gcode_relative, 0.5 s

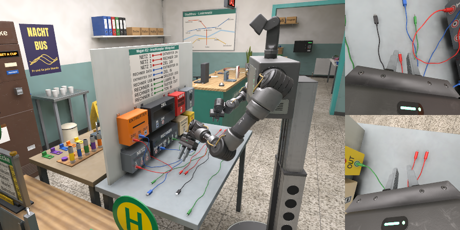R 316 -538 966, 11 -58 -81, -99 -12 -4, 24. L 508 88 942, 38 46 -80, 78 -63 1, 24. Base. Camera 325 1295 1622, 18 -93 -32, -98 -18 -3

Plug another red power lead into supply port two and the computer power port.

T1 G91 G1 X-38.1 Y-60.7 Z-49.8 A-1.1 B1.7 C-14.5 S23.6
T2 G91 G1 X1.0 Y-3.7 Z-35.4 A0.7 B0.0 C9.8 S24.1
